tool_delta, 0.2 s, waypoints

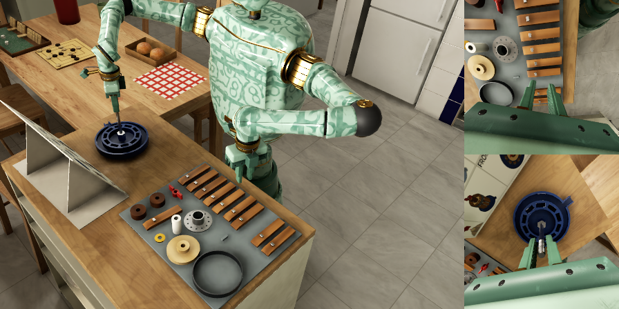R -384 859 1209, 0 100 0, -25 0 97, 19. L 68 852 863, 0 100 1, 90 0 43, 24. Base. Camera 1033, 2 66 75, 100 -4 0

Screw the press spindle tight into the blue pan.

R498499501500500446500 L500500500500500500500 B500500500
